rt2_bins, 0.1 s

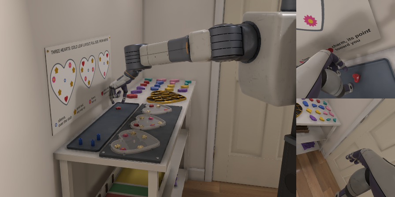R 472 -409 296, 0 0 -100, 100 0 0, 96, tips 15 -12 123, 21 106 124, 4 106 125, -13 107 122, -28 104 102. L 689 389 35, 0 0 -100, -23 -97 0, 19, tips 15 -23 125, 15 -71 126, 6 -44 74, -9 -40 66, -21 -39 60. Base. Camera -693 750 456, 90 -34 -27, -35 -94 0

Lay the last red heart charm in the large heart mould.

0 128 128 128 128 128 128 0 128 128 128 128 128 128 128 128 128 128 128 128 128 128 128 129 128 127 128 128 128 205 128 128 128 128 128 128 128 128 128 128 128 128 128 128 128 128 128 128
